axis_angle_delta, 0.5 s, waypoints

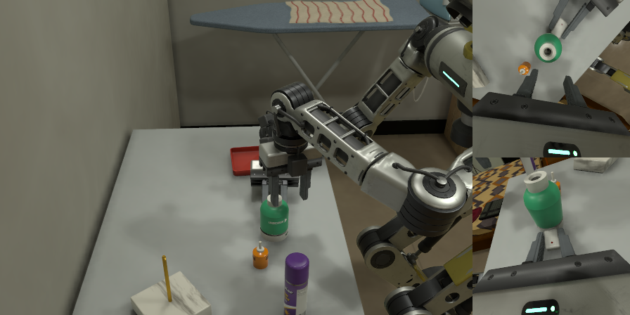R 498 56 19, 16 87 -47, 98 -18 0, 27. L 483 141 127, 0 0 -100, -98 -18 0, 51. Base. Camera 662 963 769, -8 -83 -55, -99 11 -3

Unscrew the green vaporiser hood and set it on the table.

right position: 0.0 0.0 0.0; rotation: 0.27 -0.10 -0.96 1.0; gripper: 1.8
left position: 1.7 -3.2 -1.0; rotation: 0.33 0.50 0.80 0.1; gripper: 7.6
base: 0.0 0.0 0.0
